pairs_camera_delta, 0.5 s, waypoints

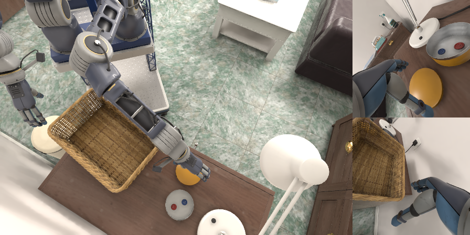R -439 -28 670, -3 38 92, 29 89 -36, 81, tips 13 -10 103, 18 89 104, 3 90 105, -11 90 102. L 51 199 766, -3 42 91, -88 -43 17, 81, tips 13 22 96, 18 -101 97, 3 -102 98, -11 -103 94. Camera 828, 3 -39 -92

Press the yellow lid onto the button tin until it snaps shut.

R: position x=+0 y=+0 z=+0 | L: position x=-2 y=+6 z=+13 rotation rx=-0.1 ry=+0.0 rz=+0.1 thumb thumb_x=+0 thumb_y=+1 thumb_z=+0 index index_x=+0 index_y=+0 index_z=+0 middle middle_x=+0 middle_y=+0 middle_z=+0 ring ring_x=+0 ring_y=+0 ring_z=+0
